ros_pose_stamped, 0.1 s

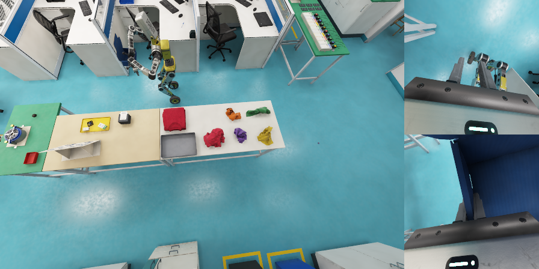R 455 115 166, 50 -2 -87, -4 -100 0, 9. L 325 330 203, 0 0 -100, 18 -98 0, 32. Base. Camera -234 1803 1682, -9 -33 -94, -99 16 4
right_pose: {position: {x: 0.4545, y: 0.1146, z: 0.1661}, orientation: {x: 0.966, y: -0.017, z: 0.260, w: 0.003}}
right_gripper: {position: 0.0093}
left_pose: {position: {x: 0.3246, y: 0.3303, z: 0.2033}, orientation: {x: -0.996, y: -0.088, z: 0.000, w: 0.000}}
left_gripper: {position: 0.0322}
base: {forward: 0.0000, left: 0.0000, turn_left: 0.000}

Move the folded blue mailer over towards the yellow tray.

right_pose: {position: {x: 0.4544, y: 0.1146, z: 0.1664}, orientation: {x: 0.965, y: -0.017, z: 0.260, w: 0.005}}
right_gripper: {position: 0.0069}
left_pose: {position: {x: 0.3245, y: 0.3303, z: 0.2033}, orientation: {x: -0.996, y: -0.088, z: 0.000, w: 0.001}}
base: {forward: 0.0649, left: 0.0008, turn_left: 0.021}
